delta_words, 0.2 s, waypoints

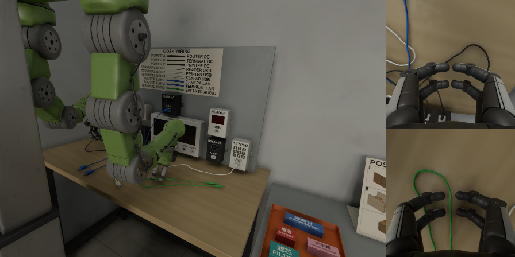R -139 477 787, -29 96 0, -2 0 100, 16, tips 18 -16 131, 18 16 131, -18 18 131, -18 -17 131. L -526 414 1064, 2 100 4, -94 0 33, 3, tips 19 10 131, 18 -9 130, -18 -10 130, -18 9 131. Base. Camera 1336, 2 28 96, 100 -6 0

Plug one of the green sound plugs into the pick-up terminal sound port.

R up 10 tipright 6 open 4t500498500i500501500m500502500r500498500 L right 0 tipaway 0 close 1t500500500i500500500m500501500r500500500 B500500500
